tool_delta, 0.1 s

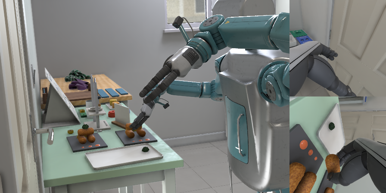R -71 457 1650, -71 71 4, -2 4 -100, 28, tips 15 25 124, 22 67 125, 4 68 125. L 3 159 881, -75 65 13, 14 -3 99, 96, tips 15 12 123, 21 -106 124, 4 -106 125. Base. Camera 537, -1 20 98, 100 5 0

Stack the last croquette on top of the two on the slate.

R500478499487499487485t501504499i500496499m500499500 L500500500
